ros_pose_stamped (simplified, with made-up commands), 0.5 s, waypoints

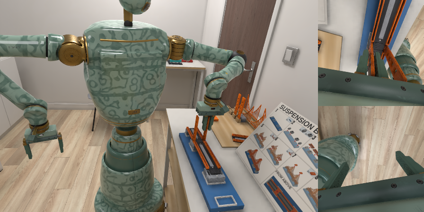R 152 -398 790, 0 0 -100, 0 -100 0, 110. L 370 270 913, -1 0 -100, -27 -96 0, 14. Base. Camera 965 -249 1376, -81 38 -44, 40 92 5
right_pose: {position: {x: 0.1521, y: -0.3983, z: 0.7900}, orientation: {x: 1.000, y: 0.001, z: 0.000, w: 0.001}}
right_gripper: {position: 0.1100}
left_pose: {position: {x: 0.3700, y: 0.2695, z: 0.9128}, orientation: {x: 0.991, y: -0.134, z: -0.007, w: 0.001}}
left_gripper: {position: 0.0139}
base: {forward: 0.0000, left: 0.0000, turn_left: 0.000}

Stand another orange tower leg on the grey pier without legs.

right_pose: {position: {x: 0.1520, y: -0.3982, z: 0.7901}, orientation: {x: 1.000, y: 0.001, z: 0.000, w: 0.001}}
left_pose: {position: {x: 0.3651, y: 0.2790, z: 1.0055}, orientation: {x: 0.991, y: -0.134, z: -0.006, w: 0.001}}
base: {forward: -0.0002, left: 0.0001, turn_left: 0.000}
